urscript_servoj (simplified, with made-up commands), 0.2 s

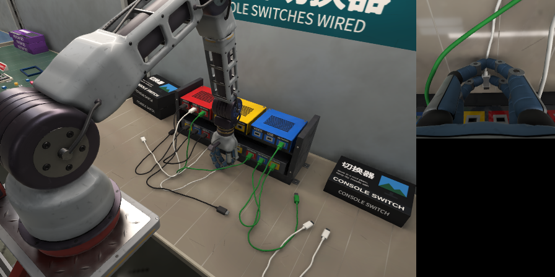R joints 1 61 104 0 16 -91, 708 -12 815, 0 0 -100, 1 100 0, 0, tips 18 -2 146, 18 6 147, -18 14 146, -18 -12 145. Torso joints 564. Base. Camera 66 -386 1481, 66 46 -59, 58 -81 2
servoj([0.0222, 1.0611, 1.8073, 0.0015, 0.2757, -1.5796])
rq_move(255)
set_thumb([0.018, -0.002, 0.146])
set_index([0.018, 0.006, 0.147])
set_middle([-0.018, 0.014, 0.146])
set_ring([-0.018, -0.012, 0.145])
set_torso([0.564])
set_base([0.000, 0.000, 0.0000])

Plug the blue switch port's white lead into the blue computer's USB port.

servoj([0.0219, 1.0625, 1.8085, -0.0007, 0.2706, -1.5774])
set_thumb([0.018, 0.036, 0.114])
set_index([0.018, -0.046, 0.095])
set_middle([-0.018, -0.038, 0.101])
set_ring([-0.018, 0.038, 0.102])
